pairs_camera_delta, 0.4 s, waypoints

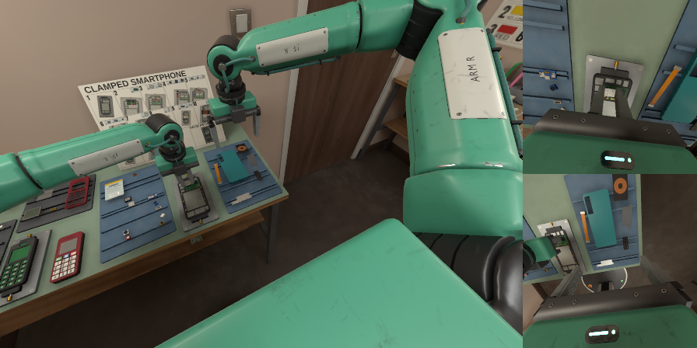R -70 -106 566, 1 66 75, 90 -33 27, 110. L -253 25 661, 0 66 75, 90 -32 29, 20. Base. Camera 550, 0 -66 -75

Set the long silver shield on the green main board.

R: position x=+0 y=+0 z=+0 | L: position x=+0 y=+3 z=+2 grip=-5 | base forward=+0 left=+0 turn_left=+0.0
